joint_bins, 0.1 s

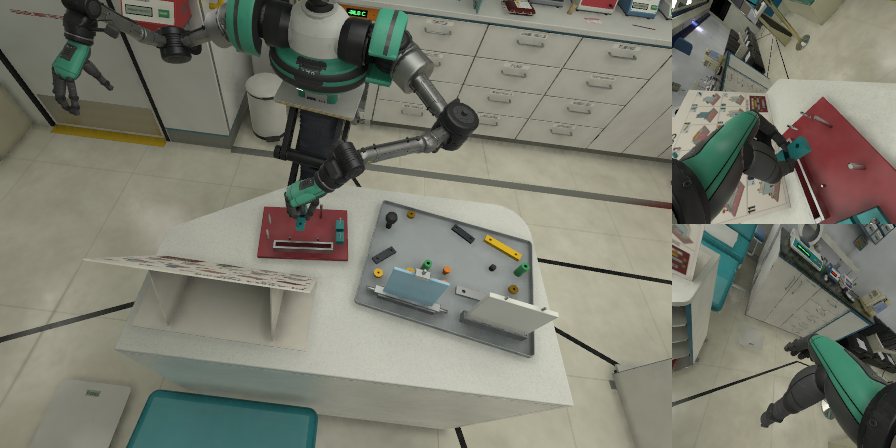R joints 4 59 41 110 60 -99 7, 399 -521 222, -1 0 -100, 98 -20 -1, 96, tips 15 -12 123, 21 106 124, 4 106 125, -13 107 122, -28 104 102. L joints 78 51 -72 102 91 -59 -34, 517 107 115, 19 4 -98, -23 97 -1, 5, tips 15 -30 124, 16 -56 125, 6 -44 66, -10 -41 59, -22 -41 53. Torso joints 287. Base. Camera 1013 278 868, -55 -8 -83, -26 96 8

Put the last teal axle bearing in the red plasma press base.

128 128 128 128 128 128 128 255 128 128 128 128 128 128 128 128 128 128 128 128 128 128 128 129 116 124 124 118 132 141 0 128 128 128 128 128 128 128 128 128 128 128 128 128 128 128 128 128 128 128
